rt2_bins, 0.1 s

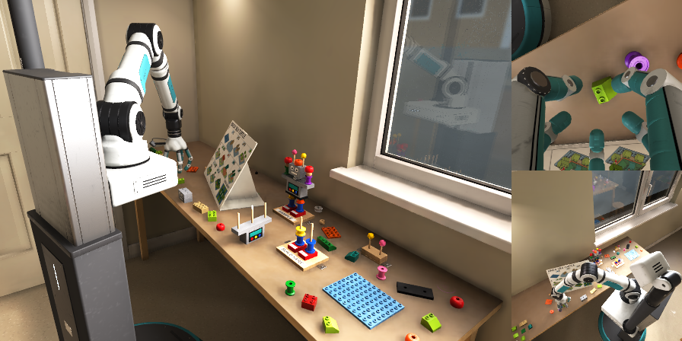R 492 365 79, -1 -2 -100, 100 -6 -1, 61, tips 0 -38 146, 37 -12 146, 23 31 146, -23 31 147, -37 -12 146. Base. Camera -372 -870 619, 71 62 -35, 66 -75 1

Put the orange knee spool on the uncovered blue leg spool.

0 137 149 125 129 128 130 157 128 128 128 128 128 128 128 128 128 128 128 128 128 128 128 128 128 128
